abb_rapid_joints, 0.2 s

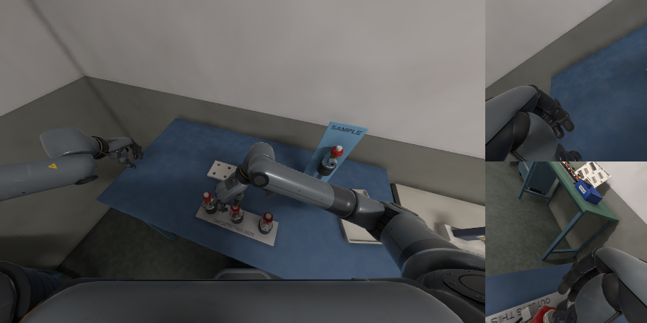R joints 32 37 -53 126 70 -75 -33, 352 43 162, 0 0 -100, -34 94 0, 21, tips 17 28 123, 25 66 124, 6 67 125, -13 40 66. L joints 84 111 -117 127 46 -27 60, 498 400 224, 0 0 -100, -100 1 0, 27, tips 17 -25 124, 25 -68 124, 6 -69 124, -13 -40 67. Torso joints 799. Base. Head 0 52. Camera 124 0 697, 62 0 -79, 0 -100 0
T_ROB_R: MoveAbsJ [32.1,36.5,-53.3,125.8,70.3,-75.1,-33.4], vmax, fine, tool0;
T_ROB_R: g_MoveTo 21.5;
T_ROB_R: Set_thumb [17.0,28.3,123.3];
T_ROB_R: Set_index [25.3,66.0,124.3];
T_ROB_R: Set_middle [5.6,66.5,124.5];
T_ROB_R: Set_ring [-13.1,40.3,66.4];
T_ROB_L: MoveAbsJ [84.4,111.2,-116.6,127.4,46.1,-27.3,60.1], vmax, fine, tool0;
T_ROB_L: g_MoveTo 26.8;
T_ROB_L: Set_thumb [16.7,-25.2,123.6];
T_ROB_L: Set_index [25.5,-68.3,124.4];
T_ROB_L: Set_middle [5.6,-68.8,124.2];
T_ROB_L: Set_ring [-13.1,-40.3,66.8];
Set_torso [799.0];
Set_base [0.0,0.0,0.0];
Set_head [0.0,51.9];

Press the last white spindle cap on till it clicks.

T_ROB_R: MoveAbsJ [31.6,36.3,-54.0,124.7,70.0,-74.3,-34.5], vmax, fine, tool0;
T_ROB_R: g_MoveTo 23.5;
T_ROB_R: Set_thumb [17.0,26.3,123.3];
T_ROB_R: Set_index [25.1,66.1,124.3];
T_ROB_R: Set_middle [5.6,66.6,124.5];
T_ROB_R: Set_ring [-13.3,40.3,65.6];
T_ROB_L: MoveAbsJ [84.4,110.9,-116.6,127.0,46.5,-27.3,59.8], vmax, fine, tool0;
T_ROB_L: Set_thumb [16.7,-25.4,123.6];
T_ROB_L: Set_index [26.0,-68.5,124.4];
T_ROB_L: Set_middle [5.6,-68.4,124.2];
T_ROB_L: Set_ring [-13.3,-40.4,66.7];
Set_base [0.1,0.0,0.0];
